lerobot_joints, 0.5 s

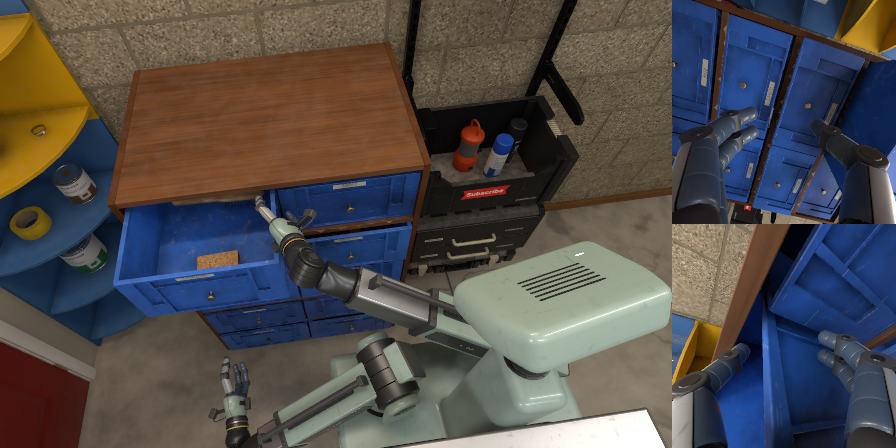R joints -71 115 148 126 68 21, 436 387 1168, 90 29 -33, -12 -57 -81, 76, tips 0 -47 145, 12 46 147, -12 46 147. L joints 105 61 44 83 -98 74, 189 582 775, 100 8 -4, 2 24 97, 58, tips 0 38 146, 12 -37 147, -12 -37 147. Torso joints 501. Camera -186 284 2017, 55 -4 -84, -13 -99 -4
{"right_j1.pos": -70.9, "right_j2.pos": 115.0, "right_j3.pos": 148.0, "right_j4.pos": 125.6, "right_j5.pos": 68.3, "right_j6.pos": 21.2, "right_grip.pos": 60, "right_thumb_x.pos": 0.0, "right_thumb_y.pos": -47.4, "right_thumb_z.pos": 145.4, "right_index_x.pos": 11.5, "right_index_y.pos": 45.7, "right_index_z.pos": 146.9, "right_middle_x.pos": -11.5, "right_middle_y.pos": 46.3, "right_middle_z.pos": 146.5, "left_j1.pos": 104.7, "left_j2.pos": 61.0, "left_j3.pos": 43.9, "left_j4.pos": 82.8, "left_j5.pos": -97.8, "left_j6.pos": 73.7, "left_grip.pos": 46, "left_thumb_x.pos": 0.0, "left_thumb_y.pos": 38.2, "left_thumb_z.pos": 145.8, "left_index_x.pos": 11.5, "left_index_y.pos": -36.9, "left_index_z.pos": 146.9, "left_middle_x.pos": -11.5, "left_middle_y.pos": -36.8, "left_middle_z.pos": 146.9, "t1.pos": 501.3}

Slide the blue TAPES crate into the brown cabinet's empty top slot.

{"right_j1.pos": -71.0, "right_j2.pos": 114.9, "right_j3.pos": 148.7, "right_j4.pos": 125.3, "right_j5.pos": 68.5, "right_j6.pos": 21.4, "right_grip.pos": 60, "right_thumb_x.pos": 0.0, "right_thumb_y.pos": -47.1, "right_thumb_z.pos": 145.4, "right_index_x.pos": 11.5, "right_index_y.pos": 45.4, "right_index_z.pos": 146.8, "right_middle_x.pos": -11.5, "right_middle_y.pos": 45.6, "right_middle_z.pos": 146.5, "left_j1.pos": 103.2, "left_j2.pos": 74.7, "left_j3.pos": 27.1, "left_j4.pos": 83.1, "left_j5.pos": -102.4, "left_j6.pos": 70.2, "left_grip.pos": 46, "left_thumb_x.pos": 0.0, "left_thumb_y.pos": 38.5, "left_thumb_z.pos": 145.8, "left_index_x.pos": 11.5, "left_index_y.pos": -37.0, "left_index_z.pos": 147.2, "left_middle_x.pos": -11.5, "left_middle_y.pos": -36.9, "left_middle_z.pos": 147.1, "t1.pos": 501.3}
